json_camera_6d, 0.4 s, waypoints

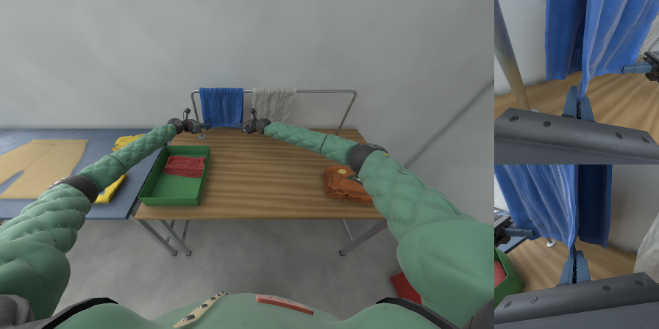R -50 -249 1046, -68 -19 71, 70 -49 53, 3. L -253 -249 1048, 66 -20 73, 71 47 -52, 3. Base. Head 0 46. Camera 729, 0 -69 -73
{"right": {"position": [-0.050, -0.249, 1.046], "rotation": [-0.243, -0.853, -0.462, 0.696, -0.485, 0.530], "gripper": 0.003}, "left": {"position": [-0.253, -0.249, 1.048], "rotation": [0.239, -0.857, -0.456, 0.714, 0.473, -0.516], "gripper": 0.003}, "base": [0.000, 0.000, 0.000], "head": [0.000, 0.803]}

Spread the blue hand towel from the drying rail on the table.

{"right": {"position": [-0.050, -0.228, 1.000], "rotation": [-0.240, -0.904, -0.354, 0.702, -0.414, 0.579], "gripper": 0.003}, "left": {"position": [-0.253, -0.224, 0.998], "rotation": [0.241, -0.906, -0.347, 0.711, 0.408, -0.573], "gripper": 0.004}, "base": [0.000, 0.001, 0.000], "head": [0.000, 0.802]}
